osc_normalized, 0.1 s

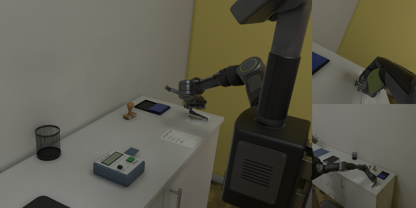R 461 -593 844, 18 -27 -95, -20 -95 23, 0, tips 23 46 76, 21 53 110, 6 50 71, -12 46 64, -27 44 58. Camera -23 726 1425, 42 -83 -38, -88 -48 7

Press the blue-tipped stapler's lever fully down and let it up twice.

[0.000, 0.000, 0.000, 0.000, 0.000, 0.000, 1.00, 0.000, 0.000, 0.000, 0.000, 0.000, 0.000, 0.000, 0.000, 0.000, 0.000, 0.000, 0.000, 0.000, 0.000, 0.000]
